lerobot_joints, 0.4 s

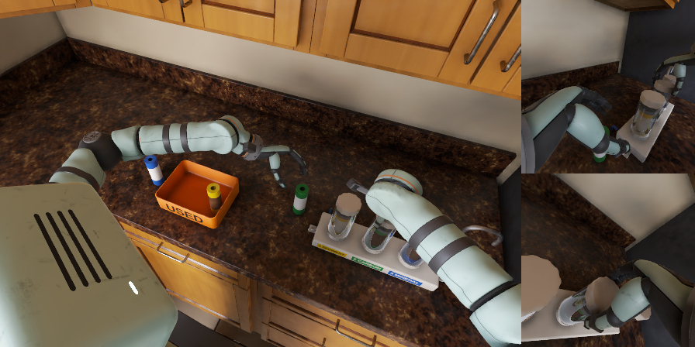R joints 99 76 -86 107 95 -91 110, 550 -306 173, 0 2 -100, 89 -46 -1, 63, tips 13 2 104, 18 77 105, 3 77 105. L joints 80 43 -62 89 104 -42 64, 545 -67 186, -28 -71 -64, -93 37 0, 56, tips 12 -5 104, 18 -73 105, 3 -73 105. Torso joints 274. Base. Camera 78 -210 777, 57 29 -77, 46 -89 1
{"right_j1.pos": 98.7, "right_j2.pos": 76.4, "right_j3.pos": -86.1, "right_j4.pos": 106.7, "right_j5.pos": 94.9, "right_j6.pos": -91.0, "right_j7.pos": 110.5, "right_grip.pos": 78, "right_thumb_x.pos": 12.9, "right_thumb_y.pos": 1.6, "right_thumb_z.pos": 104.4, "right_index_x.pos": 17.5, "right_index_y.pos": 77.0, "right_index_z.pos": 105.3, "right_middle_x.pos": 3.1, "right_middle_y.pos": 77.2, "right_middle_z.pos": 105.5, "left_j1.pos": 80.4, "left_j2.pos": 43.2, "left_j3.pos": -62.4, "left_j4.pos": 89.3, "left_j5.pos": 104.2, "left_j6.pos": -41.9, "left_j7.pos": 63.6, "left_grip.pos": 69, "left_thumb_x.pos": 12.2, "left_thumb_y.pos": -4.8, "left_thumb_z.pos": 104.4, "left_index_x.pos": 17.7, "left_index_y.pos": -73.4, "left_index_z.pos": 105.3, "left_middle_x.pos": 3.1, "left_middle_y.pos": -72.9, "left_middle_z.pos": 104.7, "t1.pos": 273.6, "forward.pos": 0.0, "left.pos": 0.0, "turn_left.pos": 0.0}

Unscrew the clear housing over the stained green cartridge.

{"right_j1.pos": 114.4, "right_j2.pos": 58.5, "right_j3.pos": -107.7, "right_j4.pos": 88.7, "right_j5.pos": 126.3, "right_j6.pos": -118.6, "right_j7.pos": 168.2, "right_grip.pos": 79, "right_thumb_x.pos": 13.1, "right_thumb_y.pos": 1.6, "right_thumb_z.pos": 104.3, "right_index_x.pos": 17.5, "right_index_y.pos": 76.8, "right_index_z.pos": 105.3, "right_middle_x.pos": 3.1, "right_middle_y.pos": 76.9, "right_middle_z.pos": 105.5, "left_j1.pos": 80.6, "left_j2.pos": 43.3, "left_j3.pos": -62.5, "left_j4.pos": 89.4, "left_j5.pos": 104.1, "left_j6.pos": -41.9, "left_j7.pos": 63.9, "left_grip.pos": 69, "left_thumb_x.pos": 12.2, "left_thumb_y.pos": -4.7, "left_thumb_z.pos": 104.4, "left_index_x.pos": 17.7, "left_index_y.pos": -73.1, "left_index_z.pos": 105.1, "left_middle_x.pos": 3.1, "left_middle_y.pos": -73.1, "left_middle_z.pos": 104.8, "t1.pos": 272.9, "forward.pos": -0.2, "left.pos": -0.1, "turn_left.pos": 0.0}
